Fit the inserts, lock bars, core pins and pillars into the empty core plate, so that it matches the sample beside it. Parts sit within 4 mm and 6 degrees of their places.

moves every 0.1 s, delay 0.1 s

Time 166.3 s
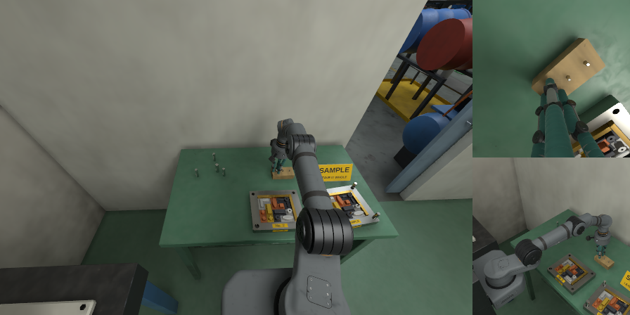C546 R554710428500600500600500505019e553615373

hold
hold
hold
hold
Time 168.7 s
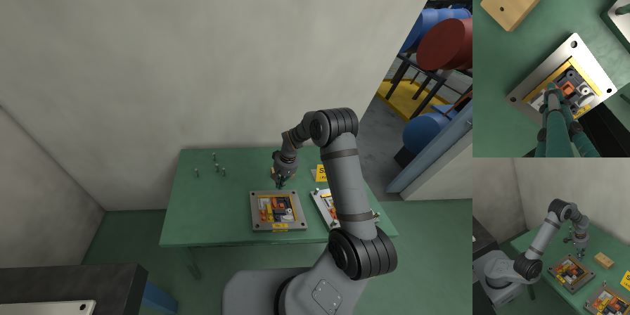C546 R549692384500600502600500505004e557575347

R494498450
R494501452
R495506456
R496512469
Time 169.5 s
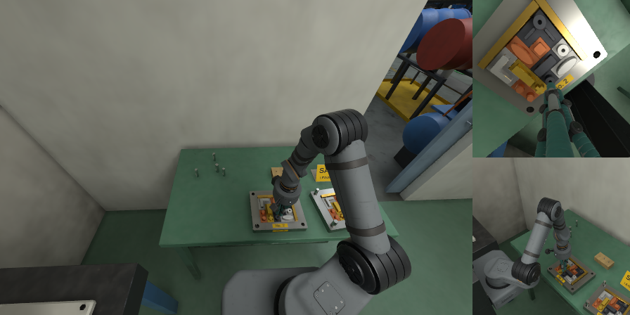C546 R546698355500600500600500505004e554569334

hold
hold
hold
R500502501
R499503501
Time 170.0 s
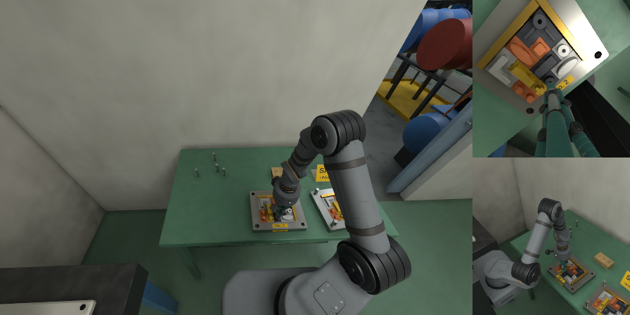C546 R546699356500600500600500505004e554570335

R499504500
R499504500
R500504500e501506499
R500505500
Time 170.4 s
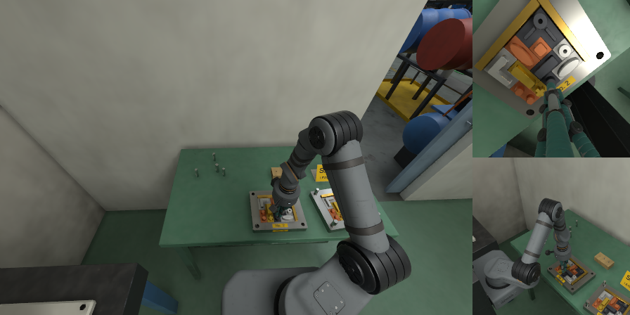C546 R545700356500600500600500505004e553571336

R500506500
R500505500
R500505500
R501505500
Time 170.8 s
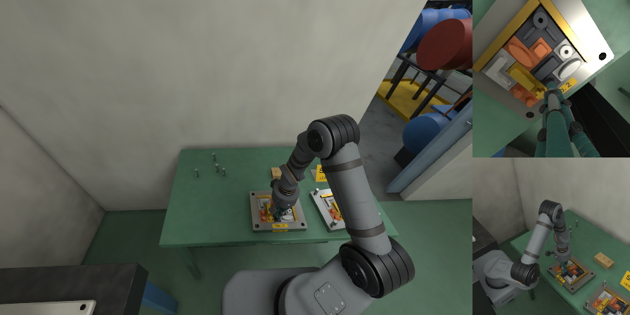C546 R545703356500600500600500505004e553574337

R501503500
R500501500
hold
hold
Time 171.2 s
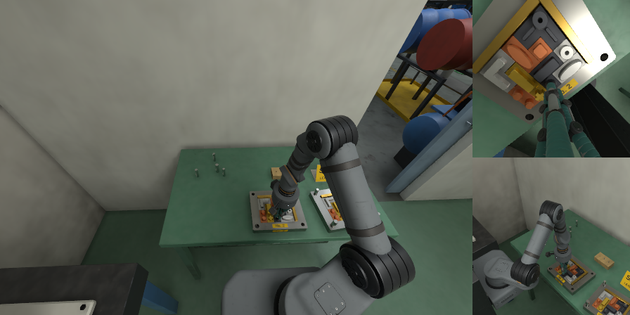C546 R545704356500600500600500505004e553575337

R500500500500500500510
R500500500500500500508
hold
hold
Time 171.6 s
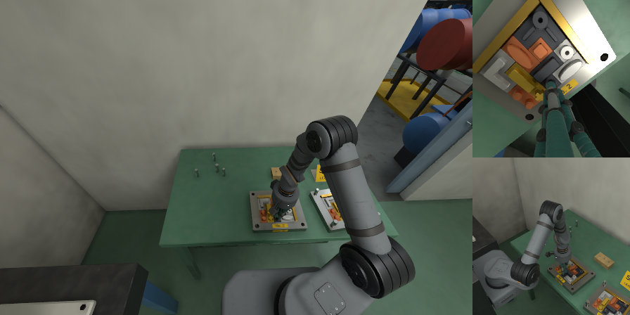C546 R545705356500600500600500505011e553575337

R500498500
R500495500
R500491500
R500489500
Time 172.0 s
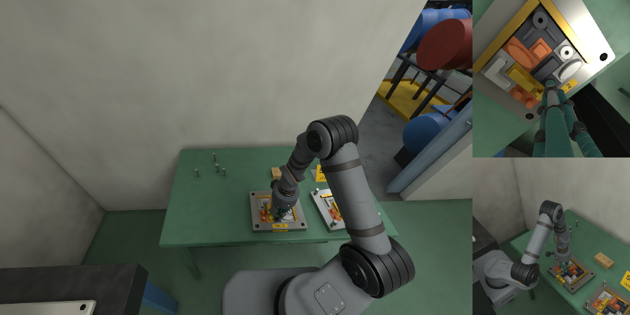C546 R545703356500600500600500505014e553574337

R500491500
R500496500
hold
hold
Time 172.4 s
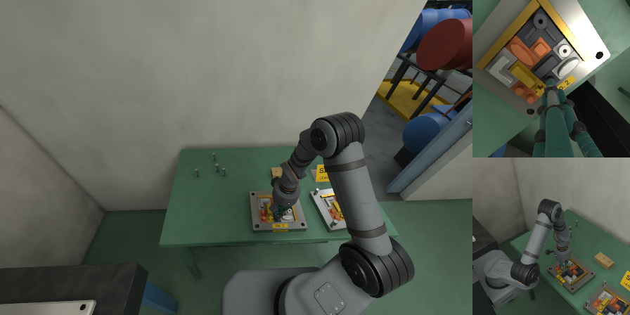C546 R545700356500600500600500505014e554571335

hold
R500493500500500500506
R501486503
R504485514
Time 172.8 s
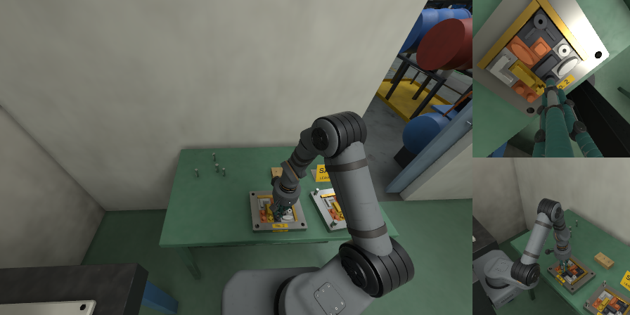C546 R545698356500600500600500505014e554570334

R507488528
R510495540
R512501546
R513503548
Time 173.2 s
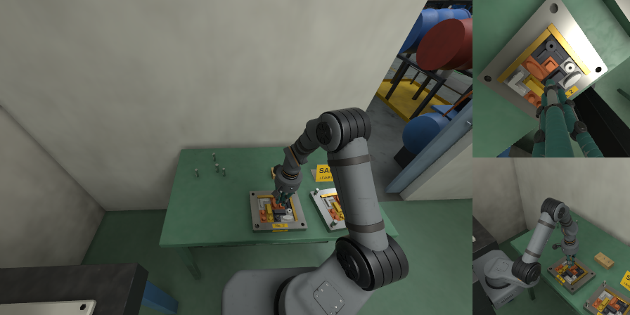C546 R549694370500600500600500505019e557569337

R512503548
R512503548
R513504548
R513504549
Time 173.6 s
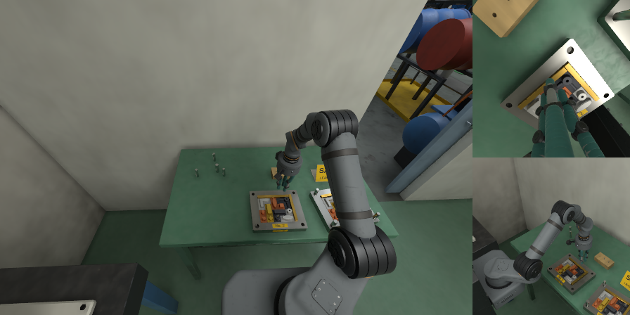C546 R554695391500600499600500505020e560577349

R512504549
R512504548
R513505548
R512508546
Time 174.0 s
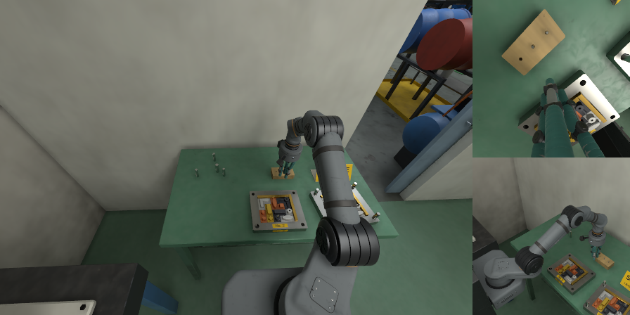C546 R560697412500600499600500505020e561590361

R510512542
R507516530
R504518517
R502513508
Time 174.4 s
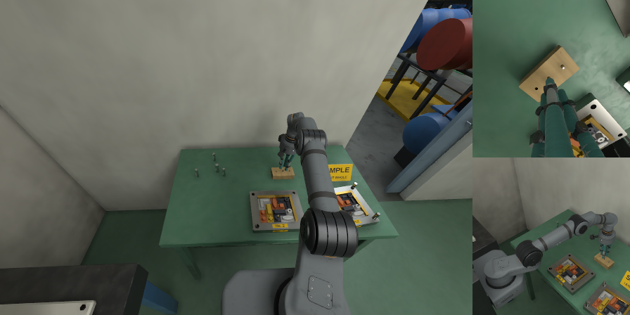C546 R564702427500600499600500505020e560609371

R501506504
hold
R500501501
hold
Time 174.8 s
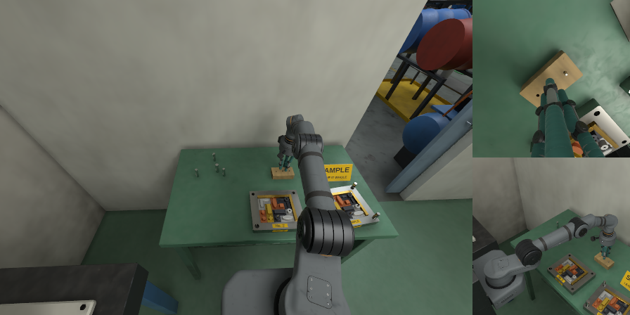C546 R564705428500600500600500505020e559614372

hold
R500505500
R500511500
R500512500
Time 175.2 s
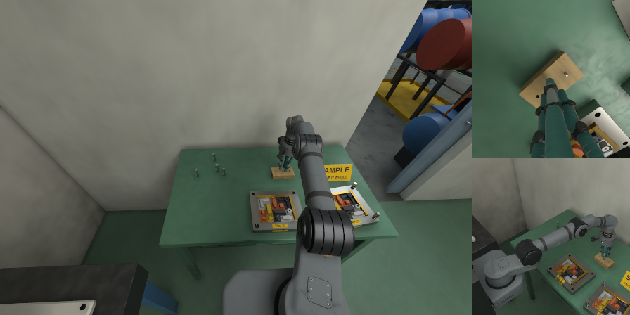C546 R564707428500600500600500505020e559615372

R500509500
R500505501
R500503500
R500502500
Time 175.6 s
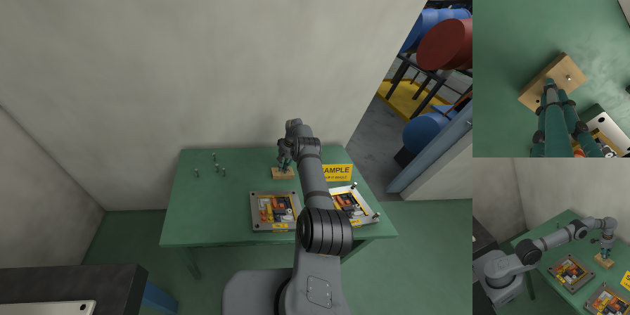C546 R564710429500600500600500505020e559618372

hold
R500500500
hold
R500500500500500501480
R500500500
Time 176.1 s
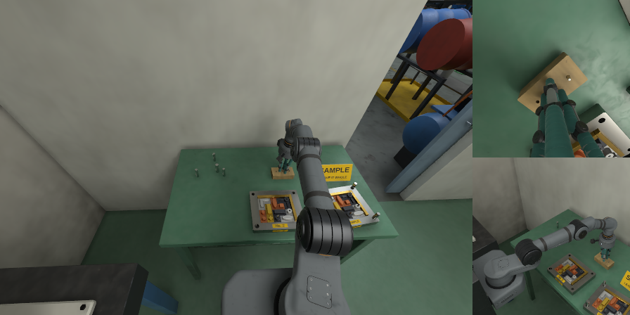C546 R564710428500600500600500505020e559618372

hold
hold
hold
hold
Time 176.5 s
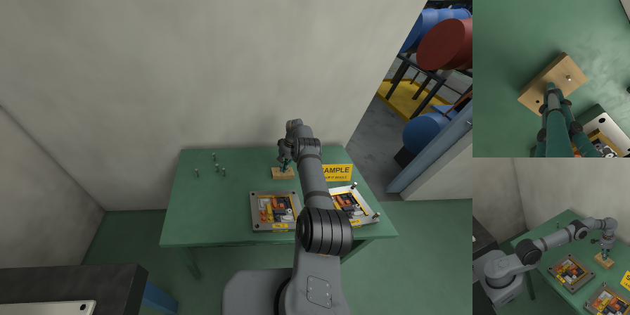C546 R564710428499600500600501505005e559619372

hold
hold
hold
hold
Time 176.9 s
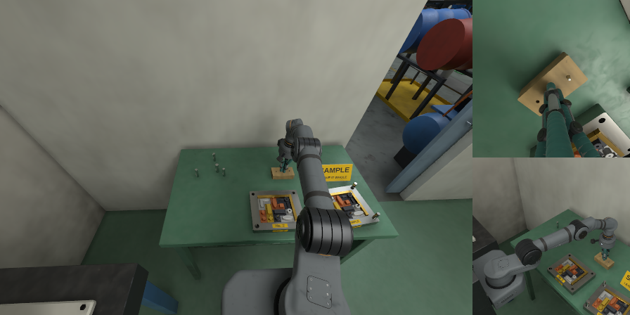C546 R564710428499600500600501505004e559619372

R500497500
R500493500
R500489500
R500486499
R500484499
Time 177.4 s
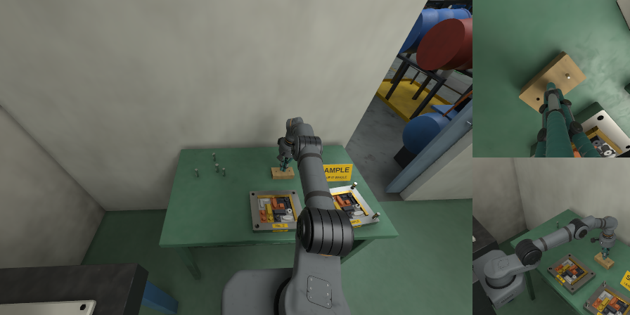C546 R564708429499600500600501505004e559616372

R500482498
R500480491
R499479481e508464487
R499482467
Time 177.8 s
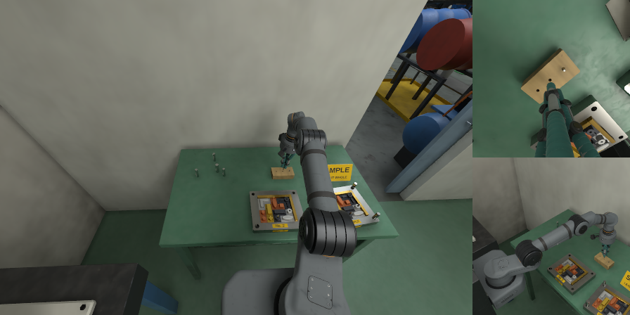C546 R564700427500600500600500505004e560607371

R498486453
R497492448
R496495447
R497497447
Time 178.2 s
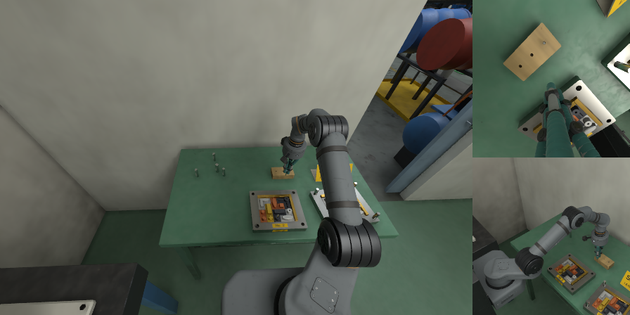C546 R563693409500600502600500505004e564586359

R497497447498500500500
R497497447
R497498447
R497501449
